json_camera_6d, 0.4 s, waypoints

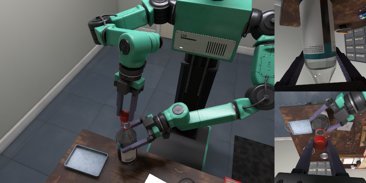R -39 73 657, -13 85 51, 86 36 -37, 33. L -54 178 752, -90 43 5, 28 67 -69, 71. Camera 1540, 0 -72 -70
{"right": {"position": [-0.039, 0.073, 0.657], "rotation": [0.496, -0.391, 0.775, 0.858, 0.356, -0.370], "gripper": 0.033}, "left": {"position": [-0.054, 0.178, 0.752], "rotation": [0.329, 0.610, 0.721, 0.275, 0.668, -0.691], "gripper": 0.071}}

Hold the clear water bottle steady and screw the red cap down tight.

{"right": {"position": [-0.040, 0.079, 0.663], "rotation": [0.496, -0.391, 0.775, 0.858, 0.357, -0.370], "gripper": 0.023}, "left": {"position": [-0.054, 0.178, 0.752], "rotation": [0.330, 0.609, 0.721, 0.275, 0.669, -0.691], "gripper": 0.062}}
